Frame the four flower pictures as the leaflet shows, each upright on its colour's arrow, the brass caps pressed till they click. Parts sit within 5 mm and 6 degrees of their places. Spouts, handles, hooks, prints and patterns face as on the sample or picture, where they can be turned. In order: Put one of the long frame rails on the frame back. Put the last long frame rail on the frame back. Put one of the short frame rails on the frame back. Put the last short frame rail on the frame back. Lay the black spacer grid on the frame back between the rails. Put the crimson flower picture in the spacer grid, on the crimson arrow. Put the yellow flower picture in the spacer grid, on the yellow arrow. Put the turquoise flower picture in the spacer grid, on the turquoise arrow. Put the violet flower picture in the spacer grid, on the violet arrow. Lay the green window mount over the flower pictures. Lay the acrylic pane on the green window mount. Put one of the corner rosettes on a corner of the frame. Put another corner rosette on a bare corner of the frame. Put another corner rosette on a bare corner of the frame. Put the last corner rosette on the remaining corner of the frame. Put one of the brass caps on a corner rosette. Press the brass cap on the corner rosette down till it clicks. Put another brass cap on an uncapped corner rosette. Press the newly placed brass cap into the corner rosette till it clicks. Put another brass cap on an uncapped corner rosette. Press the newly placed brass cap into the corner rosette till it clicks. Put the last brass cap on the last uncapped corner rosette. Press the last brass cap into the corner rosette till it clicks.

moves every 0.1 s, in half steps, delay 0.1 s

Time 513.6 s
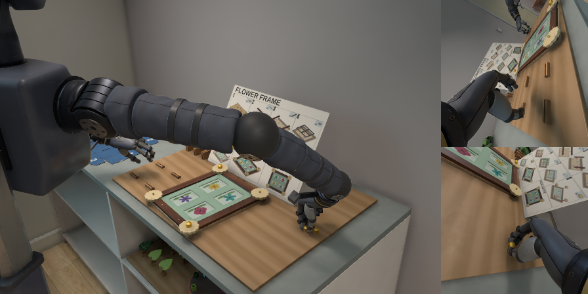C526 R555672482500600499473501596009t515534625i525557626m506559625r490540561l479539556e515573426 L424661572550582528416538539048t515485624i523422625m506421625r490460566l479461560e309594567

R477470529502498500500m500497498l501501498
R462470553500494500500r500501498l501501498
R444476576500494500500t502509497l500501498
R436480589500494500500r500501499
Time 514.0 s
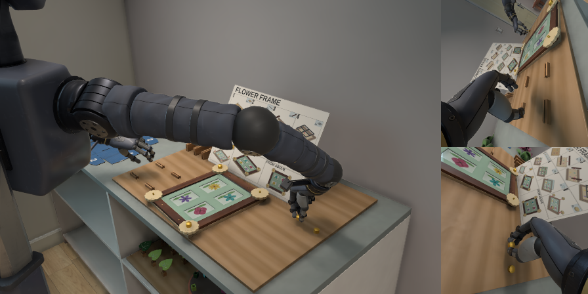C526 R547666493500600500470500595008t515534624i525557626m506558625r490541559l479541553e515571425 L424660572550582528416538539048t515485624i523422625m506421625r490460566l479461560e309594567

R436480589500494500500
R436480587500492500500t502509498i498494498r500501499l500501499
R439482582502494500500
R444484576502494500500t502510498r499501498
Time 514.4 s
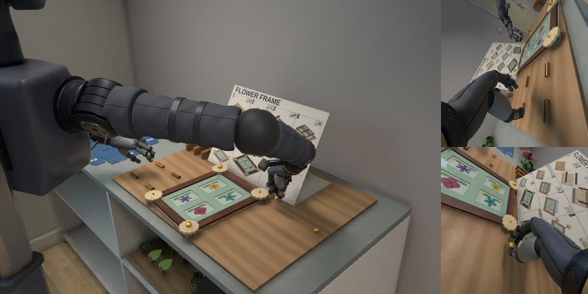C526 R534662511500600500465500594009t515534625i524557626m506558625r490542558l478542552e516574428 L424660572550582528416538539048t515485624i523422625m506421625r490460566l479461560e309594567

R451484567l500500499e507514531
R462488551500496502500
R475492533
R488498514
